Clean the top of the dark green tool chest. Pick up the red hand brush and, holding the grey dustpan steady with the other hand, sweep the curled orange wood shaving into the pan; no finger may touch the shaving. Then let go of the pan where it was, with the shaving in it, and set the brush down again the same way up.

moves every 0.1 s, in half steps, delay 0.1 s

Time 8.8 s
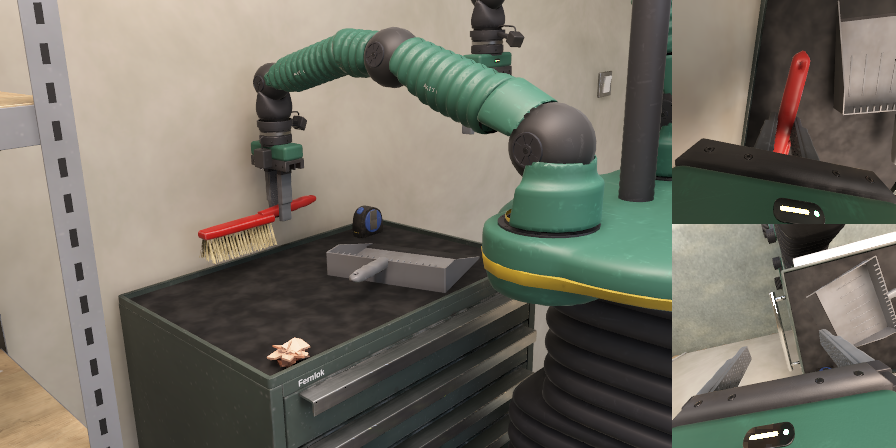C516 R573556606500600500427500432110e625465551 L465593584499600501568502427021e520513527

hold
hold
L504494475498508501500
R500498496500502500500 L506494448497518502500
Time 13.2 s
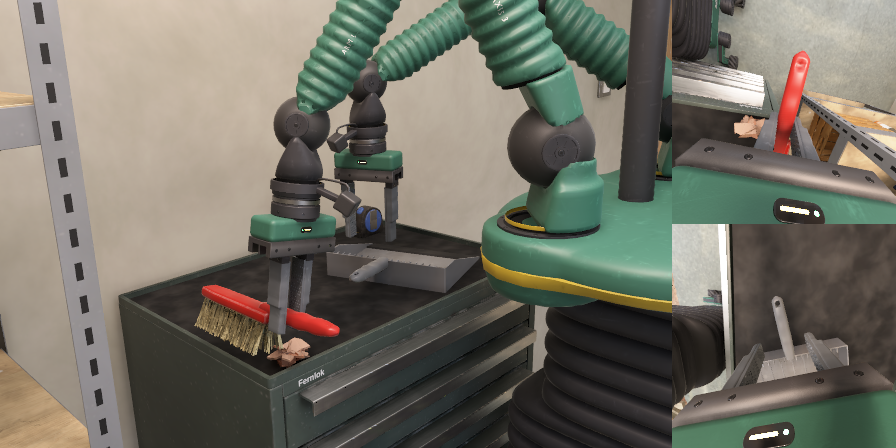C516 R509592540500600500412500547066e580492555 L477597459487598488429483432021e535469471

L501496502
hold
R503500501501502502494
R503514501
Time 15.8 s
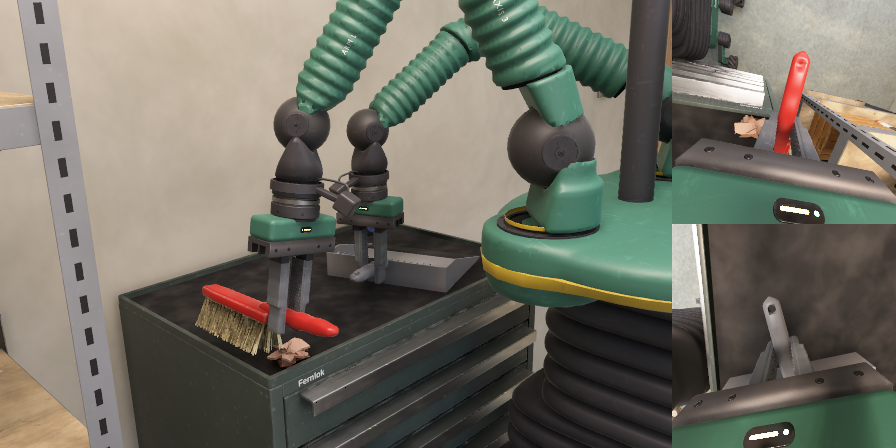C516 R509610539499600499411500546022e575499556 L476597459487598488428483433021e535469471

R541476476503452498500
R548486476502444499500
R553490483502442499500e517482513
R556494492501442497500e518486519
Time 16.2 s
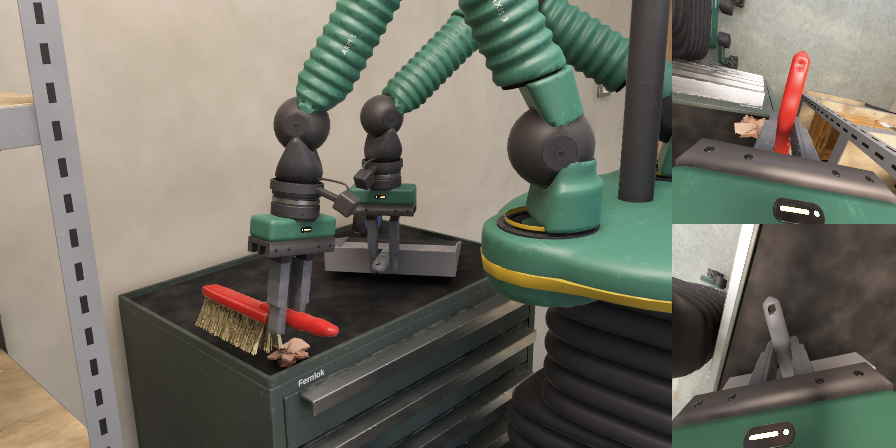C516 R518606534499600499400499506022e580493558 L476597459487598488428483433021e535469471

R557496501502442499500e520486518
R557496510502444499500e524484521
R558494519503444498500e525484522
R558494528503444498500
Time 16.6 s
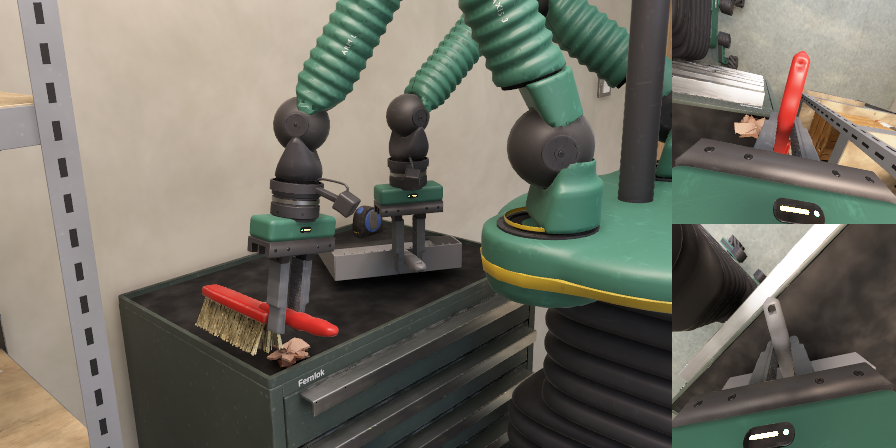C516 R529606536499600499407499464022e586489563 L476597459487598488428483433021e535469471

R558496535502442499500
R556496544502442499500
R557496552502444499500
R554496559503444501500
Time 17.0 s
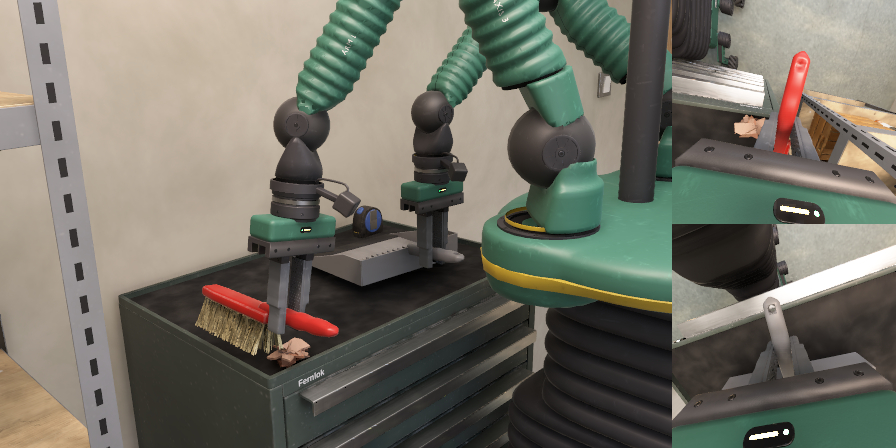C516 R541606545500600499431499428022e594486571 L476597459487598488428483433021e535469471

R550496565503444501500e543494542
R546496570504444500500e544500546
R543496577503444501500
R538496580503442501500
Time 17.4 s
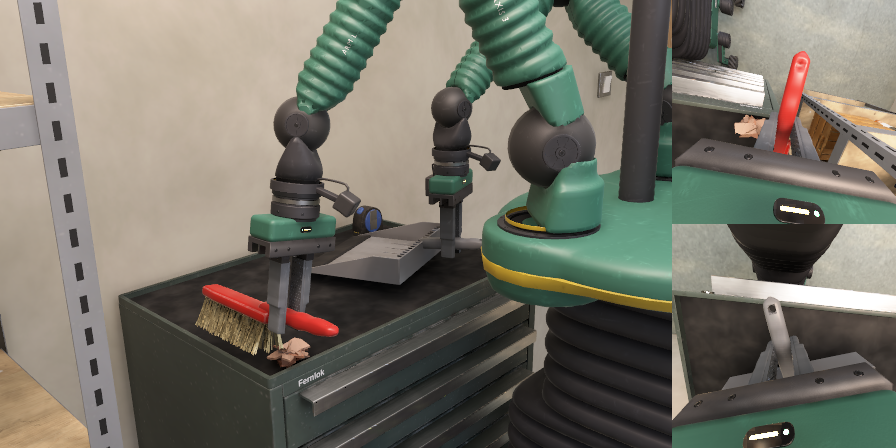C516 R550606559500600499468499405022e605485581 L476597459487598488428483433021e535469471

R535496582503442501500
R528496583503444501500
R522496585503444501500
R516496586503444501500
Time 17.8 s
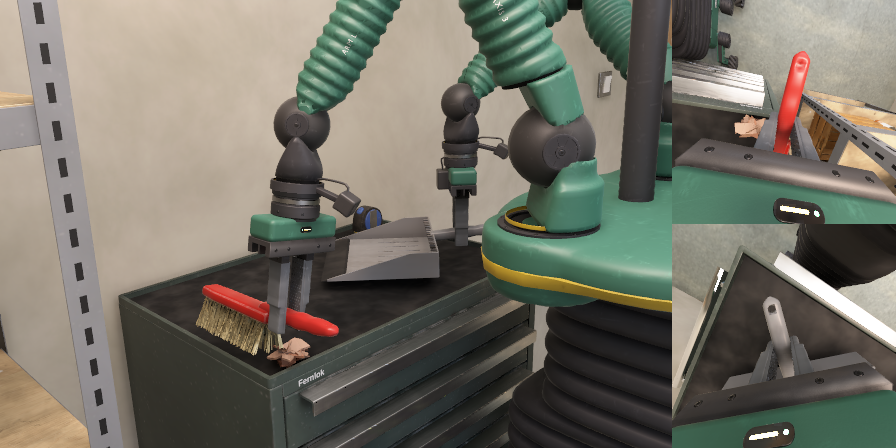C516 R556606577501600499511499401022e615488590 L476597459487598488428483433021e535469471

R512496583501442502500e539530542
R505496583502442503500e536536541
R499498580502444503500
R492502572502444503500
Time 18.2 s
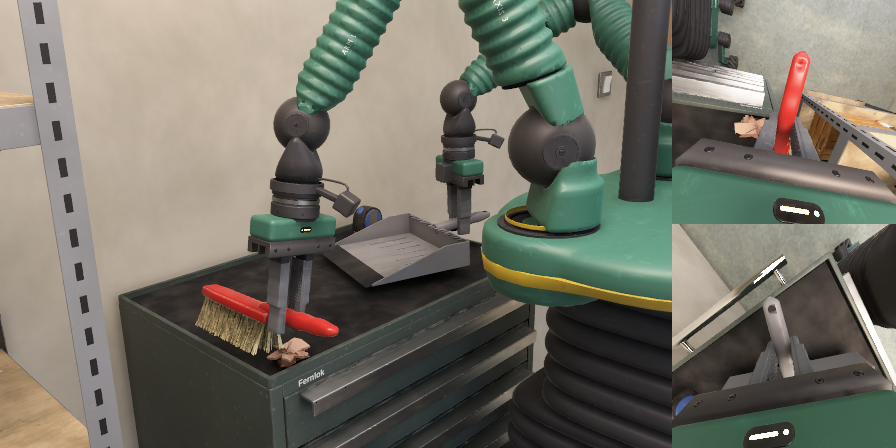C516 R557606592501600500547499412022e622496599 L476597459487598488428483433021e535469471

R487506564502448503500
R487508549502460503500
R492504533499472503500
R498500515499484503500
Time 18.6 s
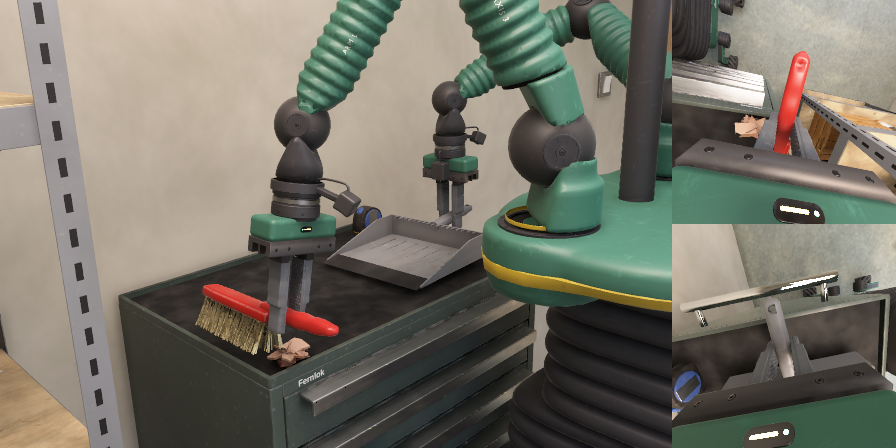C516 R554608605501600500575499434022e622502603 L476597459487598488428482433021e535469471

hold
hold
hold
hold
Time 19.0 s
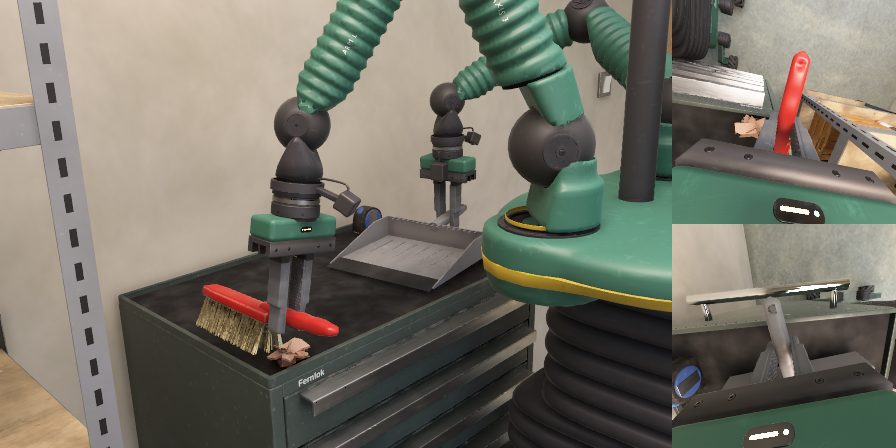C516 R554608606501600501577500436022e622502603 L476597459487598488428482433021e535469471

R502502499 L498514497
R502508499 L497530495
R501510497500500500500 L503532501
R501508497502500499500 L513524511
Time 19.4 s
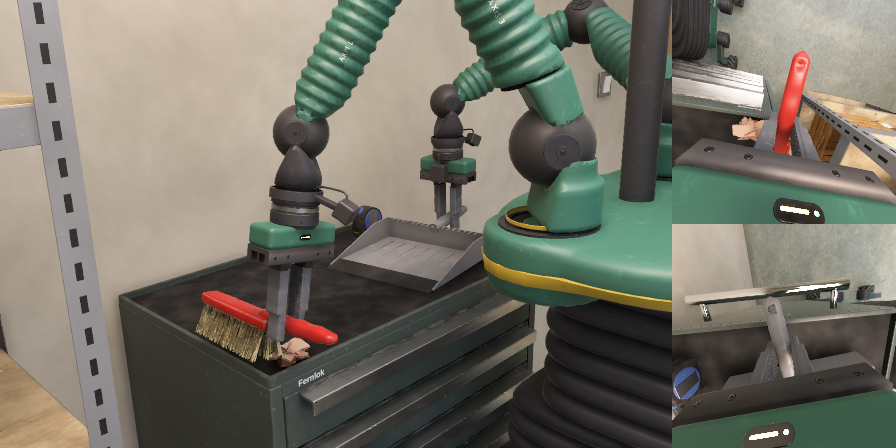C516 R553610606501600501577500436022e621503604 L476603459487598488428483433021e530471471

L527520521
L535516528502498499500
L542508536506488494500
L542502540511476491500
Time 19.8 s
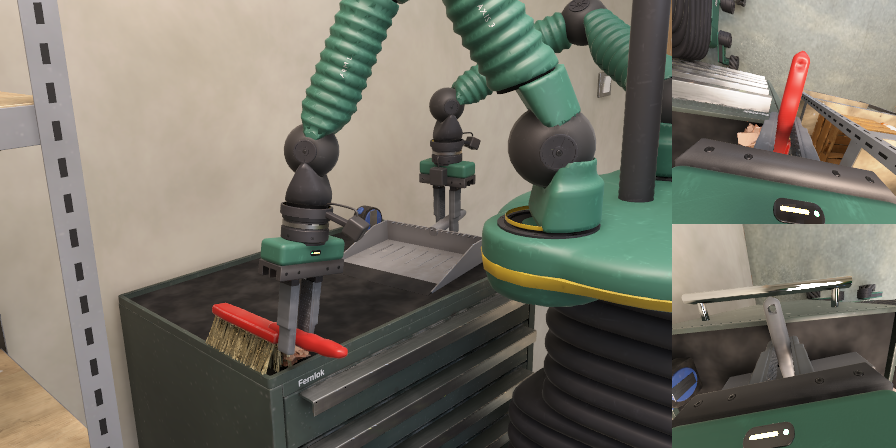C516 R553611605501600501577500436022e621503604 L482607464489599489430485430021e529472474

L541498541514470492500
L541496541515468491500
L545494545519470489500
L550494554522476487500
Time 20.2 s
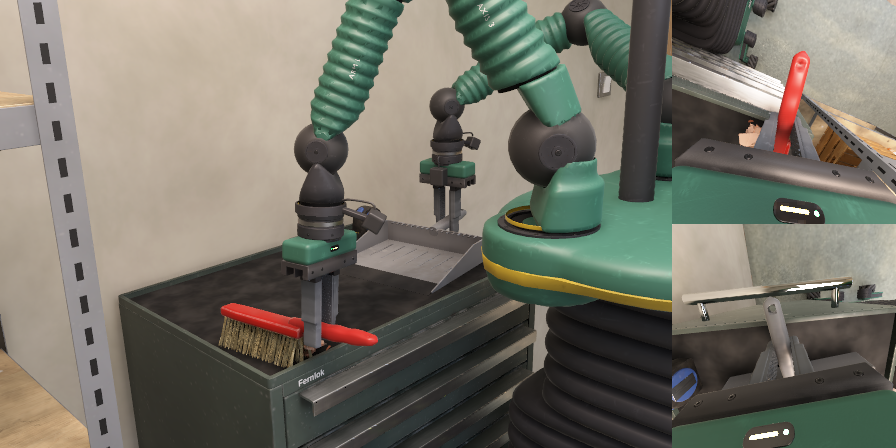C516 R553611606501600501577500436022e621503604 L489607472497600496445495417021e531471473

L562496558529488485500
L570496563532496483500
L573494564529500485500
L567494565520500491500
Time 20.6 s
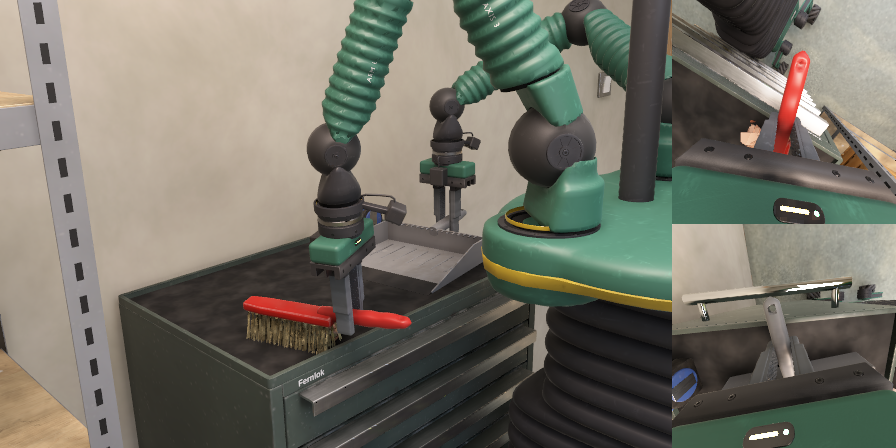C516 R553611606501600501577500436022e621503604 L502607485508599515453517413021e532470468

L558494570511500496500
L552496576
L547496579
L542494579
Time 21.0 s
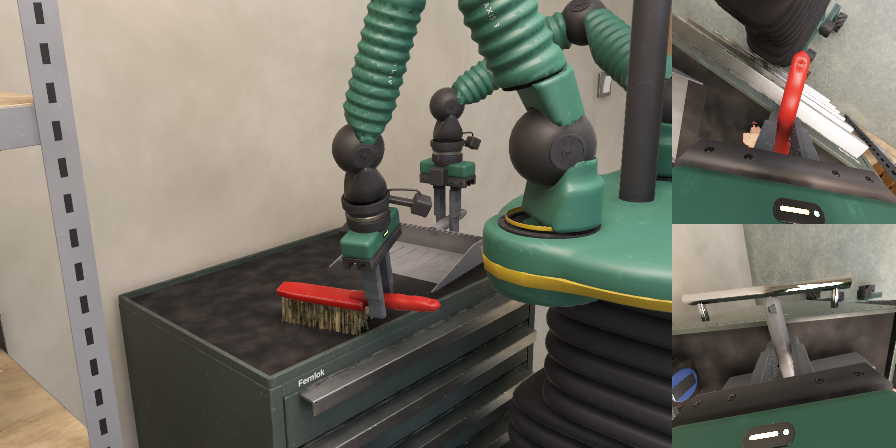C516 R553611605501600501577500436022e621503604 L514607500512597521454524414021e534469472

L542494579502502499500
L543496577
L543496572503506501500
L539496565503512501500
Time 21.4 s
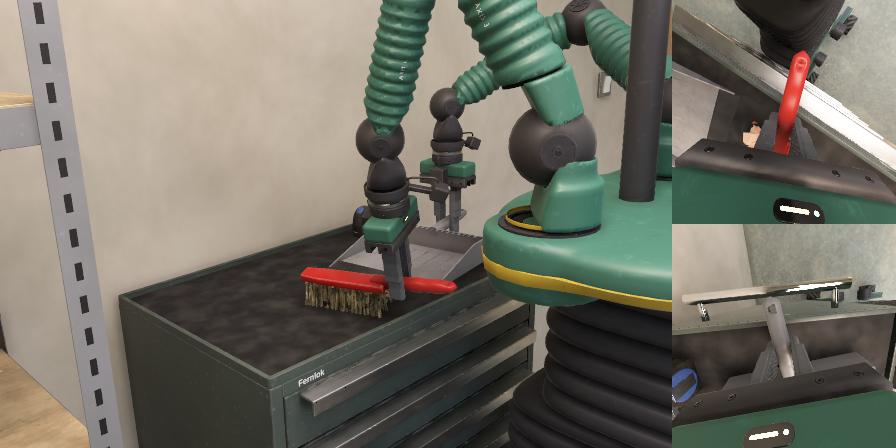C516 R553611606501600501577500436022e621503604 L522607516512597521453524415021e536469480

L536496560503518501500
L537494555501520502500
L541494553501520502500
L542494554503518501500
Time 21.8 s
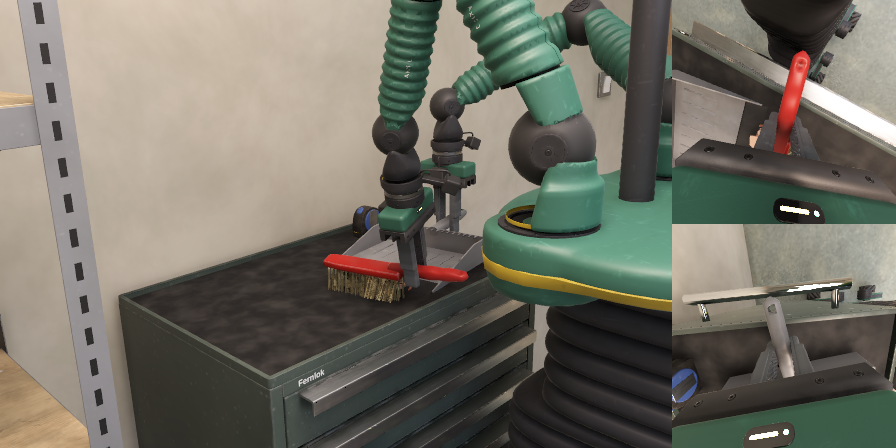C516 R554611606501600501577500436022e621503604 L530607529513597518443522421021e538469488

L546494559
L550496565507514496500
L550500568
L545500557
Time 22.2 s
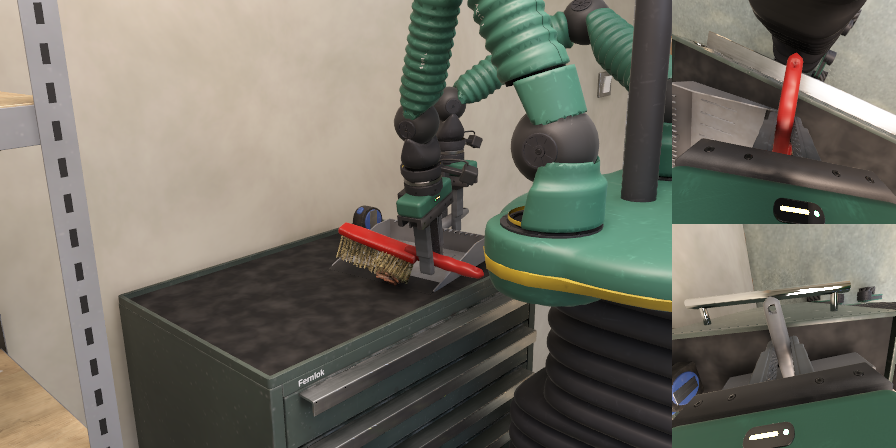C516 R554611606501600502577500436022e621503603 L540606541513597518439522424022e543470495

L539494547
L534490533
L515474510501500502500
L493456488496500505500
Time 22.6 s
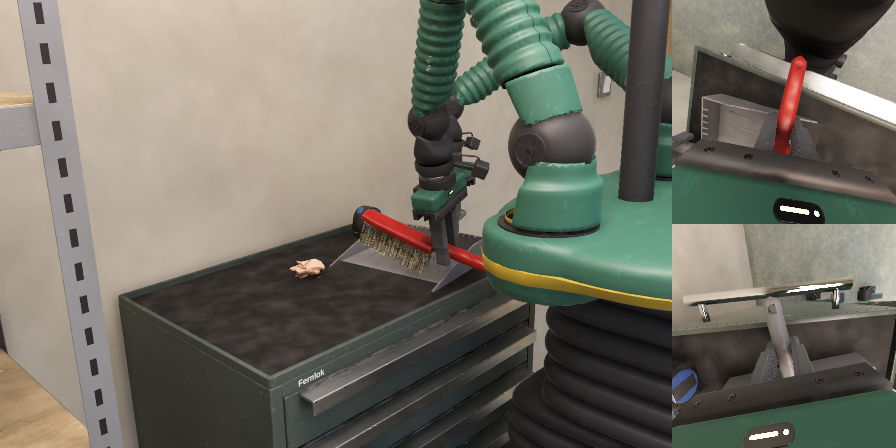C516 R554611606501600502577500436022e621503603 L546604549515597518438523425022e546470498

L474442469492500507500
L464440454492500507500
L451456436494500506500
L438476423496500505500
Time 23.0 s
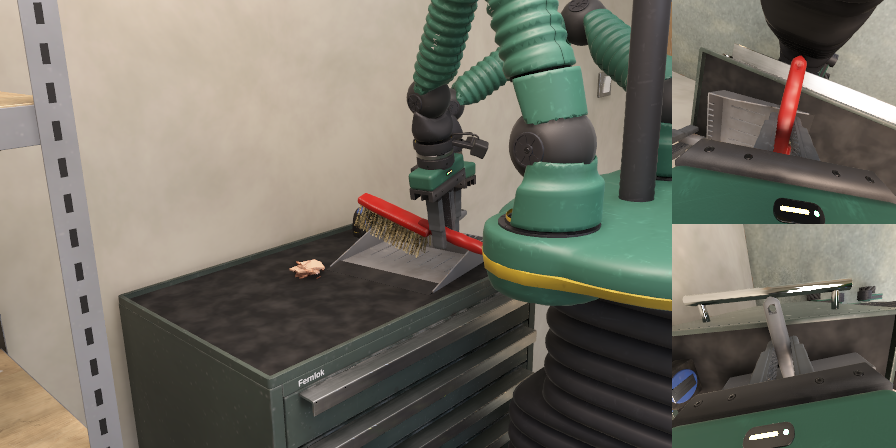C516 R554611606501600502577500436022e621503603 L539594540511598514437518424022e553465487

L432488417496500505500
L431492415
L433492414496500505500
L433492414
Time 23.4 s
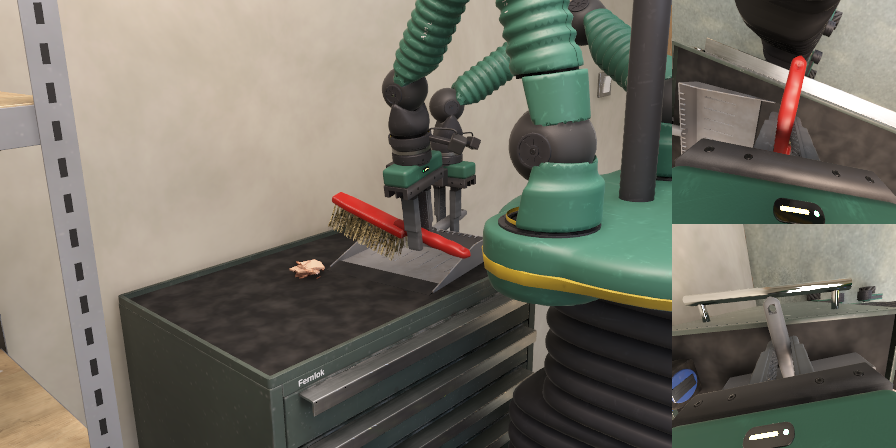C516 R554611606501600502577500436022e621503603 L527593526510599512437516424022e554464481

L434492416496500505500
L432492417
L432492417496500505500
L433492414
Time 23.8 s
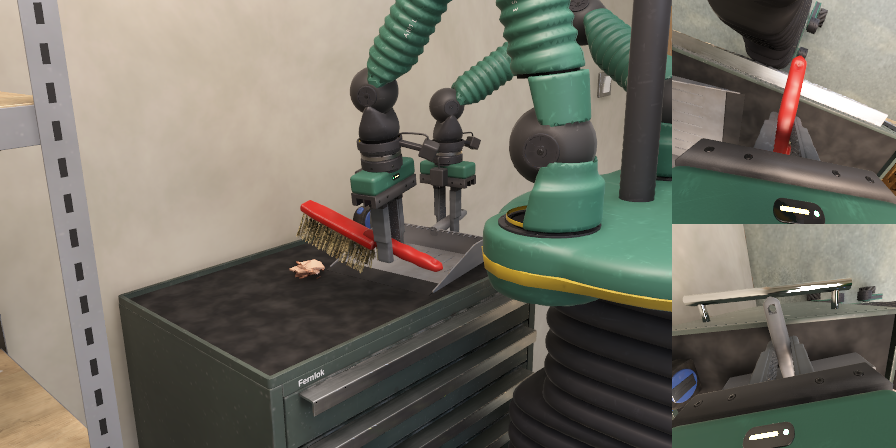C516 R554611606501600502577500436022e621503603 L511591507508599510437513424022e551464478

L435490418496500505500
L440492422
L452492438498500504500
R502496499500500500500 L467494457
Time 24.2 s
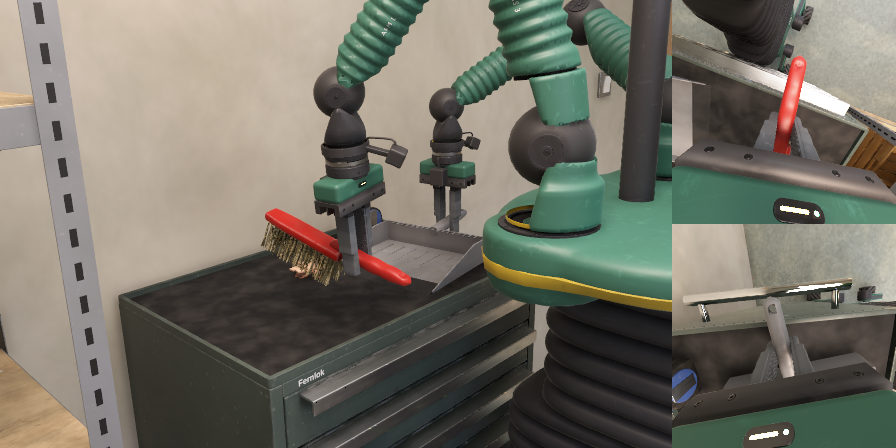C516 R554611606501600502577500436022e621503603 L500590493507599508436511424022e546465476

L484496477
L496496493499500503500
L502496499
hold
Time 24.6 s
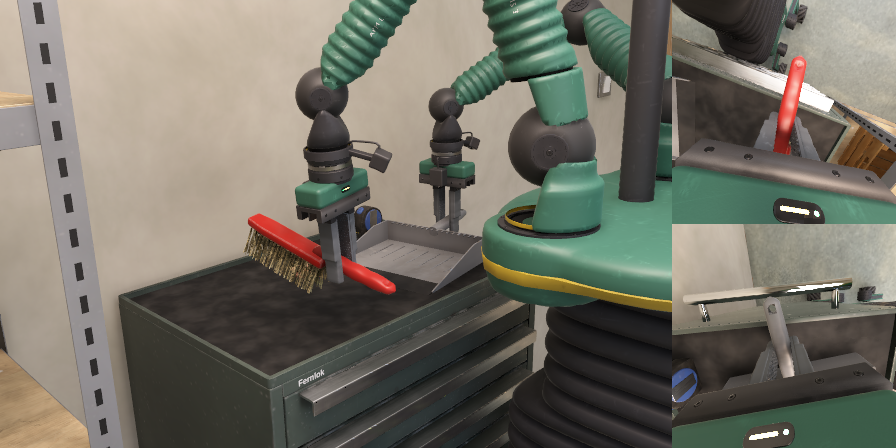C516 R553611606502600502577500436022e620503603 L496590489506600507436509423022e545465476

hold
hold
R505482497498504501500
R510468494495510503500e521488499
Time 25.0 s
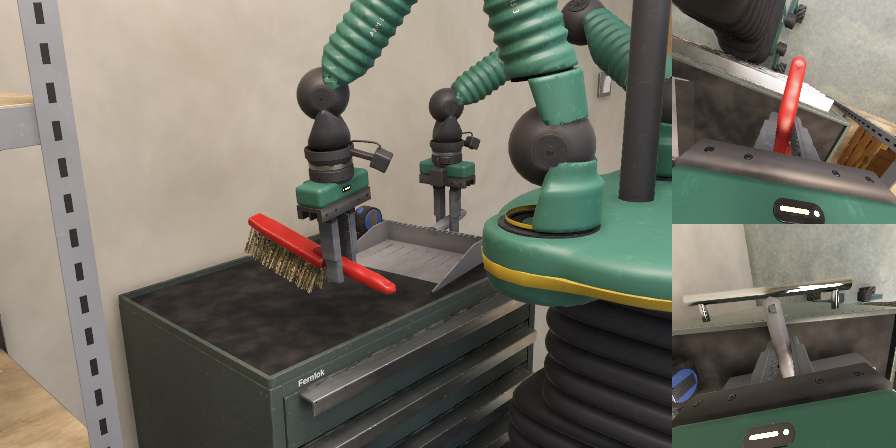C516 R554609606502600502576500435022e621503603 L496590489506600507436509423022e545465476

R521466485496524505500e530480496
R535478477498536504500
R537494471498542501500
R532504472497540499500
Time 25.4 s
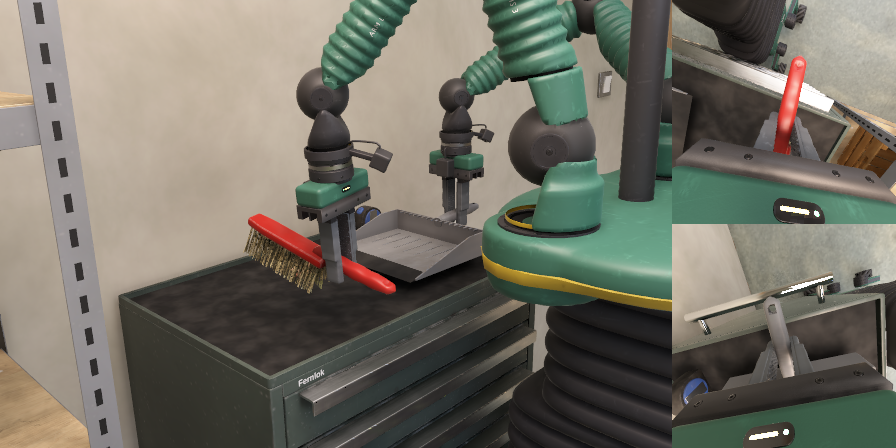C516 R559606602500600501559501419022e626496601 L496590489506600507436509423022e545465476

R522508475497532502500
R515506482497520502500 L502496499501500502500
R508502490
R504498495498502501500
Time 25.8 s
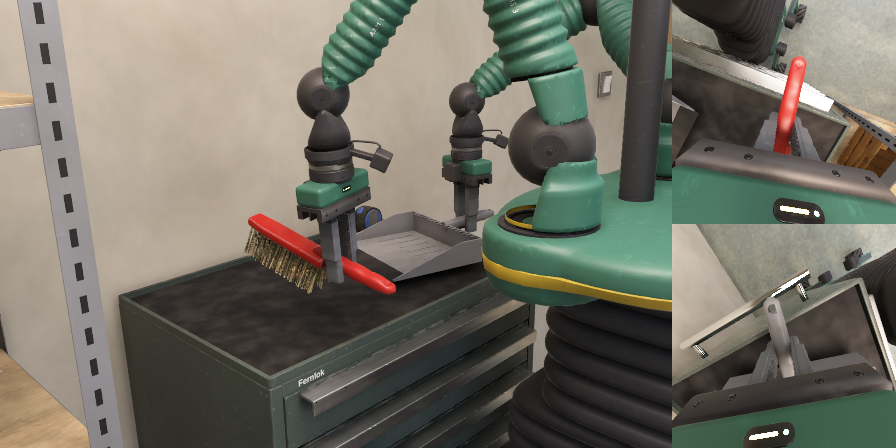C516 R562608598501600500545499411022e626494599 L496590489506600507436509423022e545465476

hold
hold
L501500502496500498500
R502494499500500504500 L499508503490500494500
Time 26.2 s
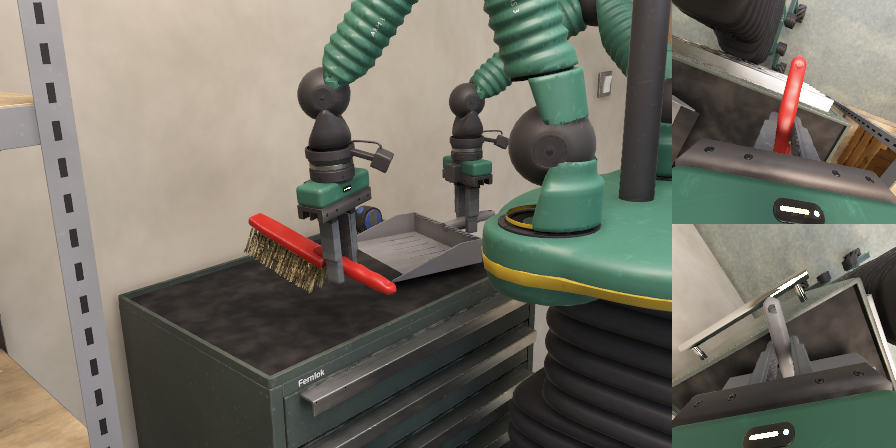C516 R562608598501600500544500410022e626494599 L496591489508600505437508423022e545465476

L499516505482498490500
R502496499 L497520506478498487500
R502496499498500501500 L495524508477500488500
L497526506479500489500
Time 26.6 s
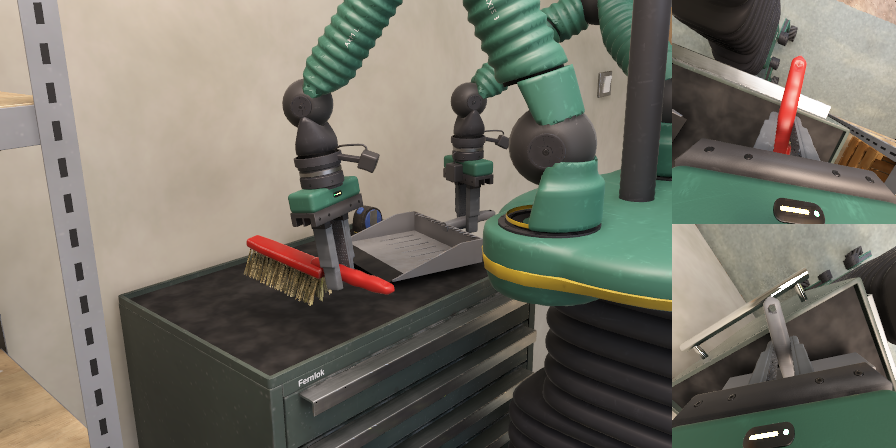C516 R562608598500600500544500410022e626494599 L495597491517598488438502422022e535470484

L500528504486500492500
L503526501
L502516499
L503502498501500502500
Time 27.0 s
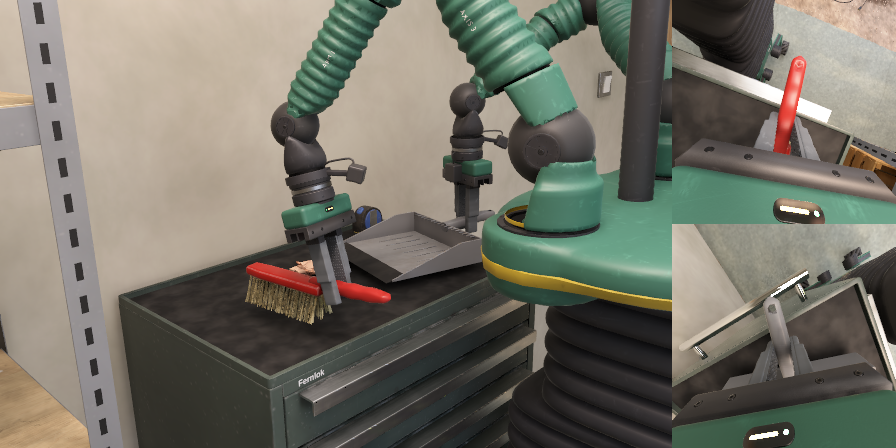C516 R562608598500600500544500410022e626494599 L495602491520597484438500422022e529474489

hold
L502494499
hold
L502498499
L502504499
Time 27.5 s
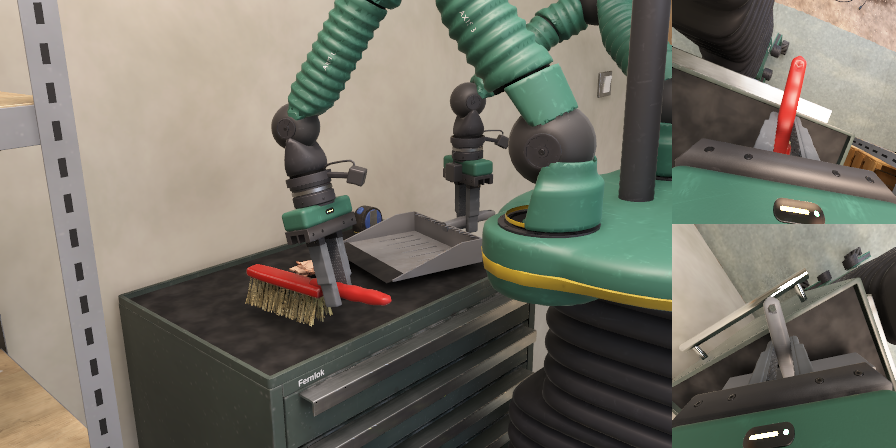C516 R562608598500600500544500410022e626494599 L495602491520596483438500422022e529475489

L502506499
L502506499
L502506499
L502508499
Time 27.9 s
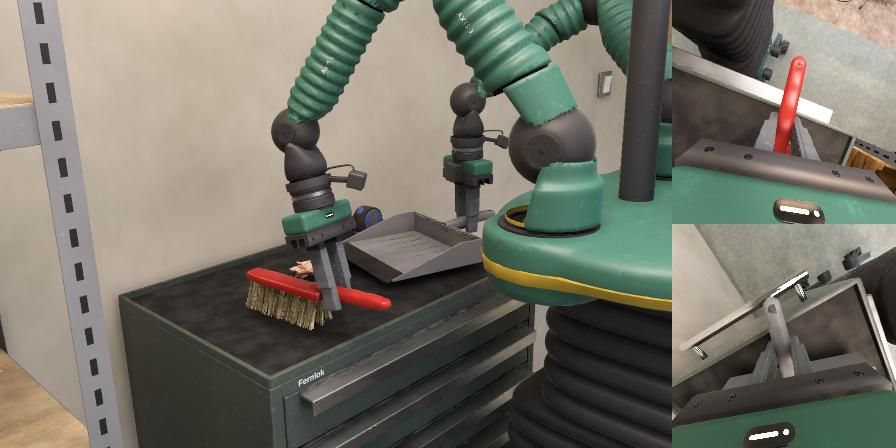C516 R562608598500600500544500410022e626494599 L495604491521596483438500422022e527476490

L502508499
L503506501
L503506501
L502506499
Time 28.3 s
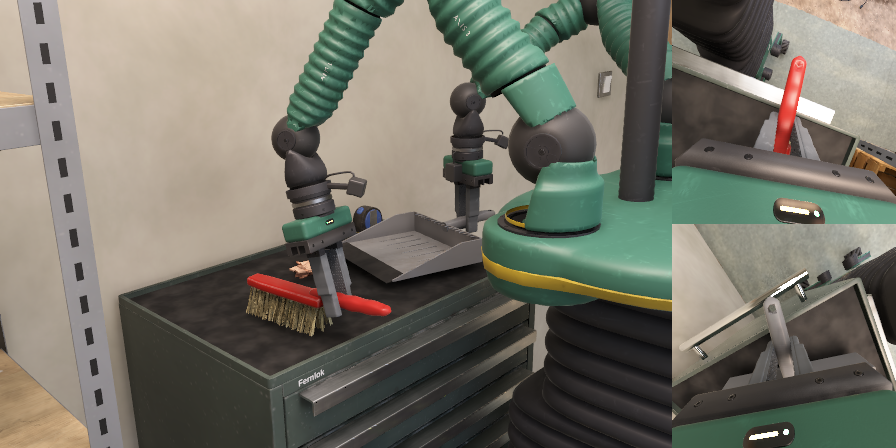C516 R562608598500600500544500410022e626494599 L495607491521596483438500422022e526477491

L502506499
L502506499
L502508499
L502508499
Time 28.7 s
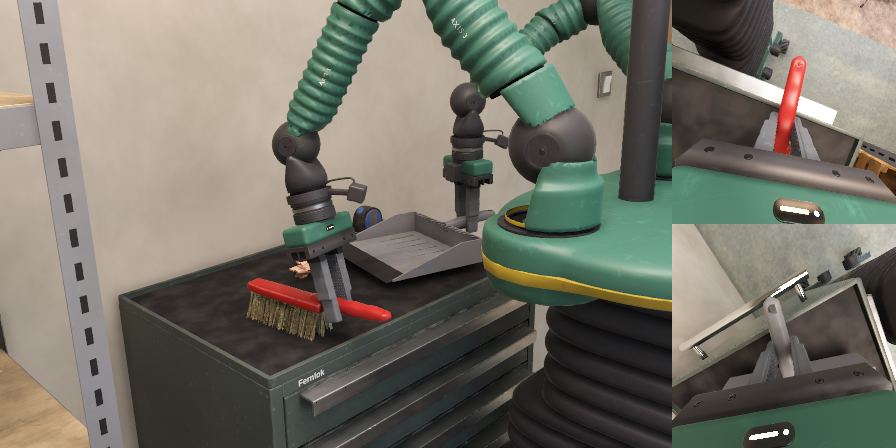C516 R563608598500600500544500410022e626494599 L495608491520597484438500422022e524478491

R502496499 L502496499
L502494499
hold
hold
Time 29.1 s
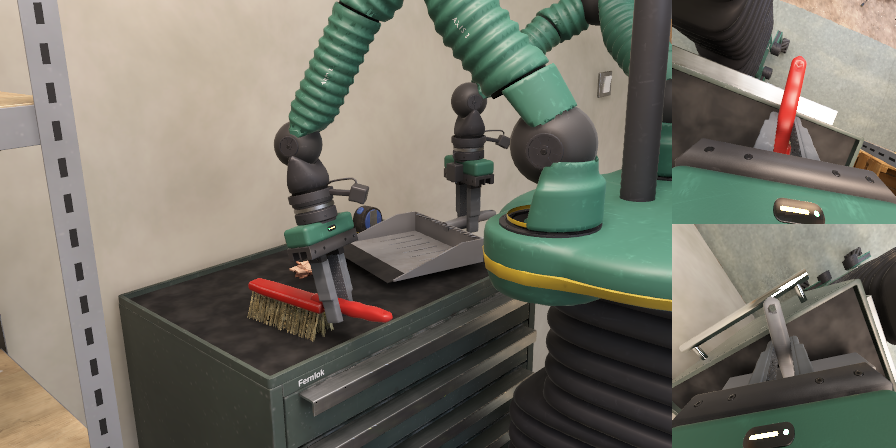C516 R563608598500600500544500410022e626494599 L495608491521596483438500422022e525478491

hold
hold
L502498499500500500510
L503498501500500500508
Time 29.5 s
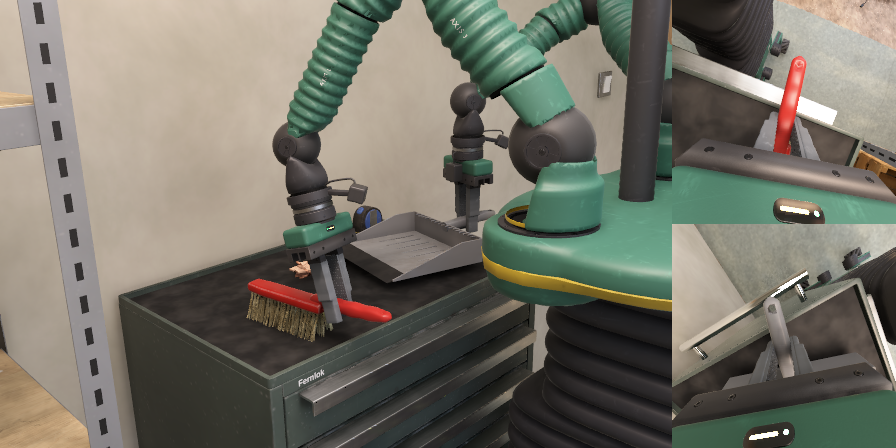C516 R563608598500600500544500410022e626494599 L495608491521596483438500422023e524478491

L503496501
L502496499
L502496499504500502500
L500498500508500509500
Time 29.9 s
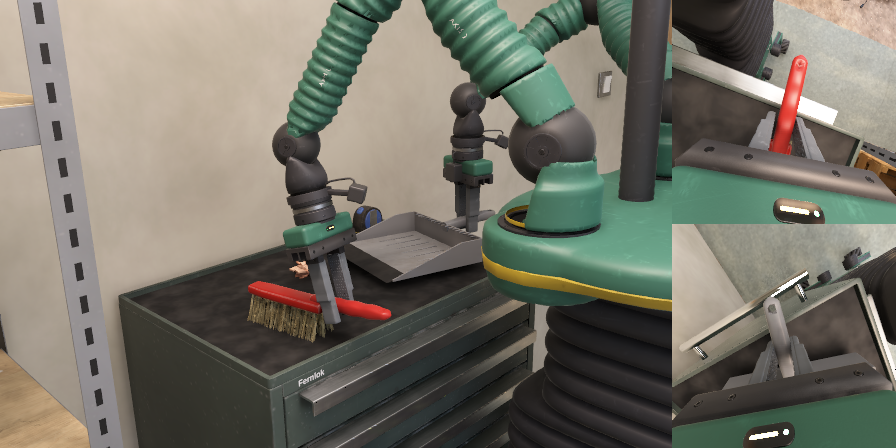C516 R563608598500600500544500410022e626494599 L495608491521596484438500422030e525478491

L500498500515500517503
L501498502519500524500
L501496502519500524500
L501496502516500519500
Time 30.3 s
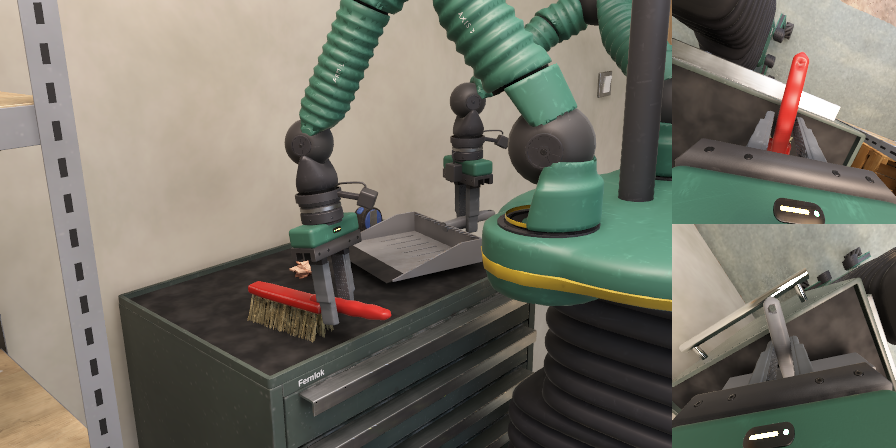C516 R563608598500600500544500410022e626494599 L494608492508600494438500422033e530473485

L500496500510500513500
hold
hold
hold
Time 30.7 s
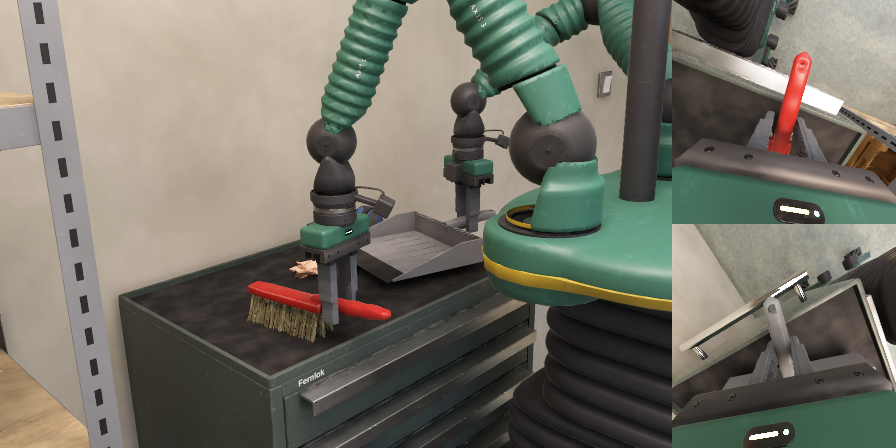C516 R563608598500600500544500410022e626494599 L494608492500600500438500422033e531471483

L502496499500500500467
hold
hold
hold
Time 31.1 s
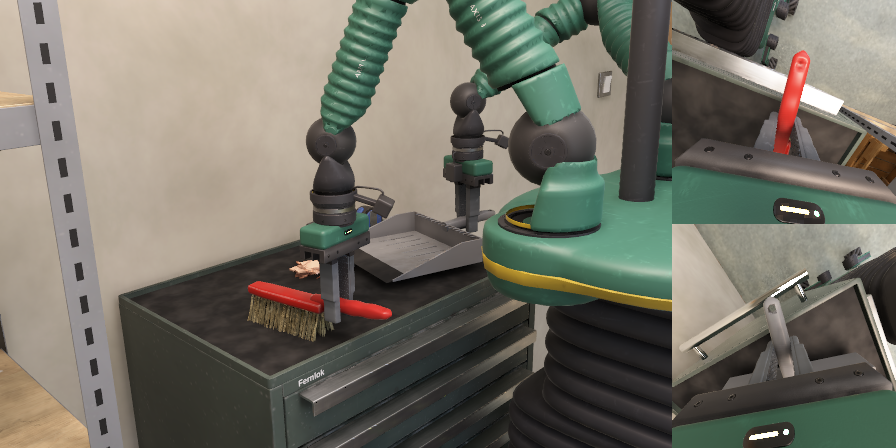C516 R563608598500600500544500410022e626494599 L494608492500600500438500422021e531471483

L503484498
L503462498
L502446499
L502442499
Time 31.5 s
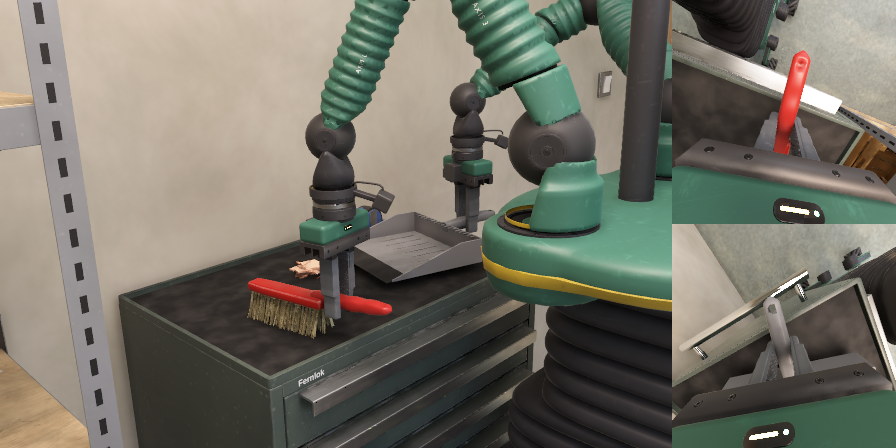C516 R562608598501600500544500410022e626494599 L494602492501600500438500422021e537469481

L503454498
L502476499
hold
hold
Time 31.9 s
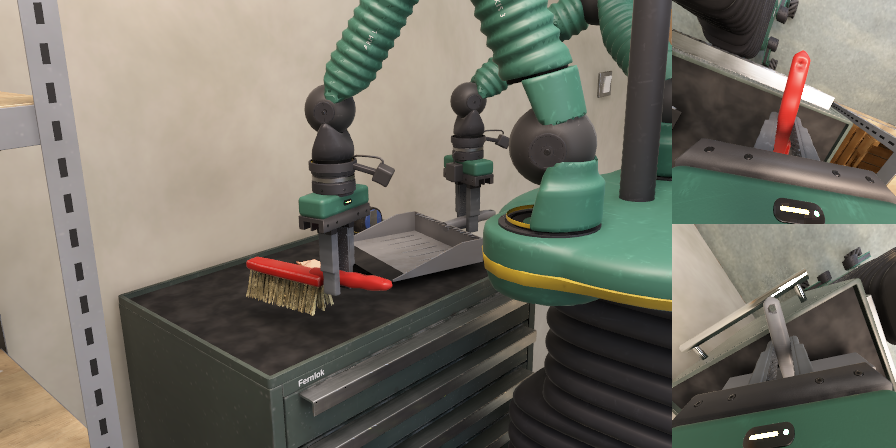C516 R563608598500600500544500410022e626494599 L494597492501600499438500422021e541467480

hold
R501504497 L492496514503506501500
R500510496500500500500 L482496529503516498500
R499512498 L470496548504526495500
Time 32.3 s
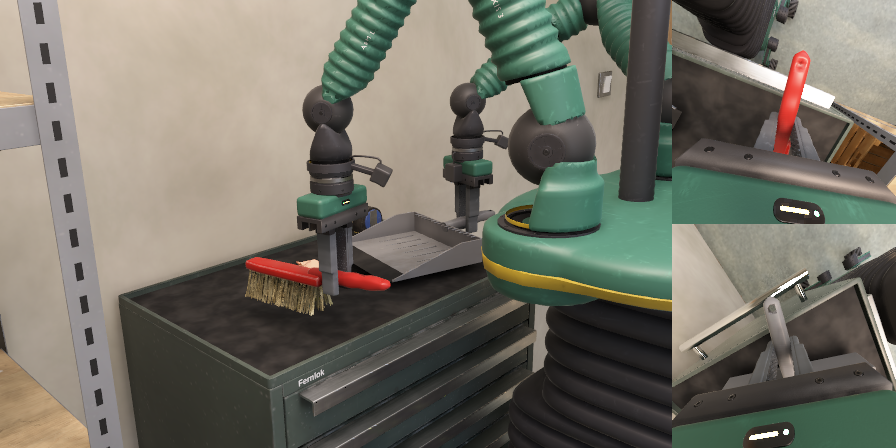C516 R563609598501600500544500410022e625495599 L493597494501600500435501424021e539468481

R499510498500500500500 L461498560506530494500
L457498565508534493500
L457498565508534493500
R503496498500500500500 L459496564508534493500
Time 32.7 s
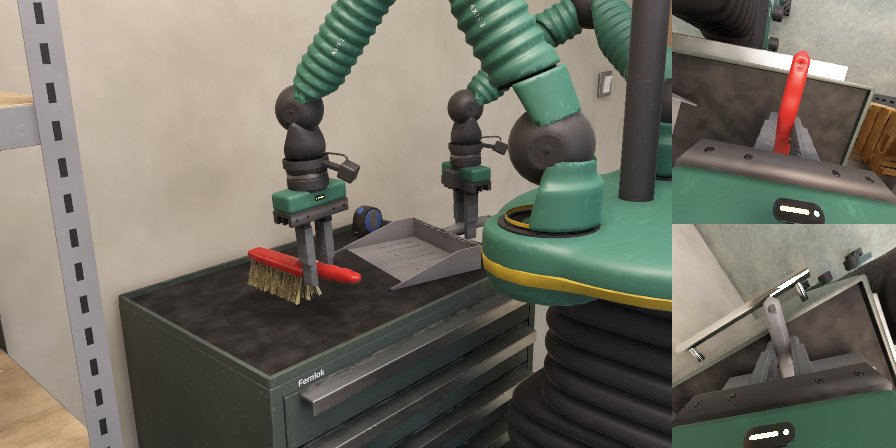C516 R562611598502600501544500410022e624495599 L483597508509600502418509443021e529473485

R503496498 L459496564508534493500
L457496565506536494500
L457498565506536494500
L457498565508534493500
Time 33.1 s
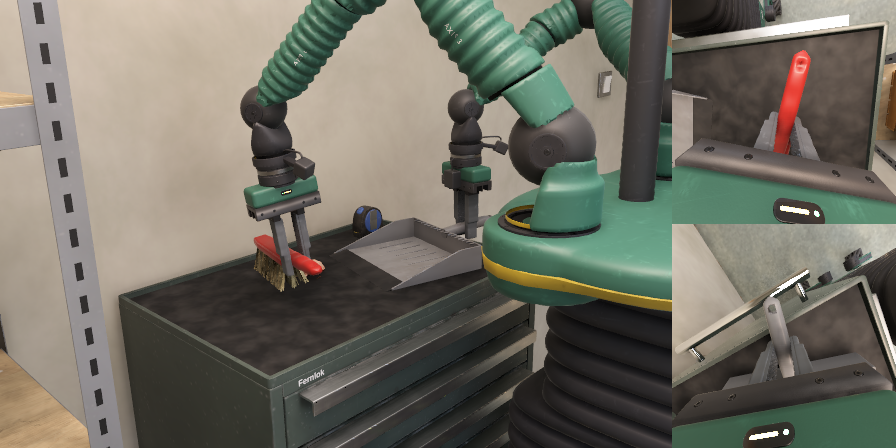C516 R562611598502600501544500410022e624495599 L474598522516599502407516467021e518482491

L457496565508534493500
L457496565506534494500
L461502563506532494500
L474522546506524494500
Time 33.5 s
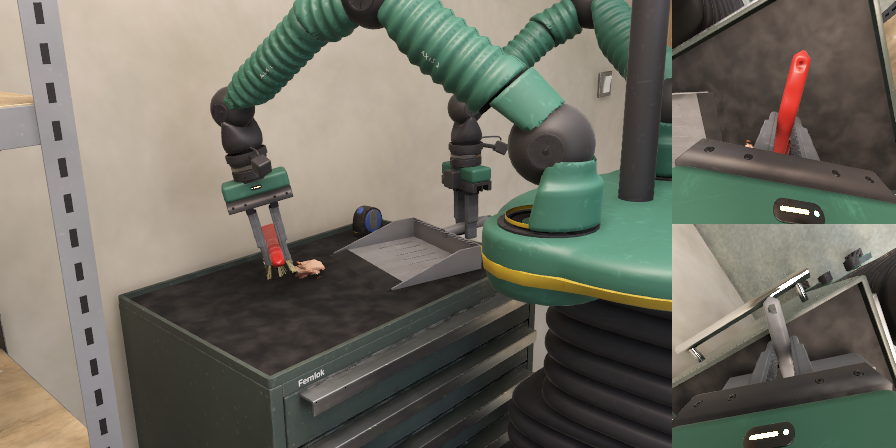C516 R562611598502600501544500410022e624495599 L466598534522598501403522489021e508496497

L493542527505514497500
L523542512503506501500
L550528503
L573508498503492501500
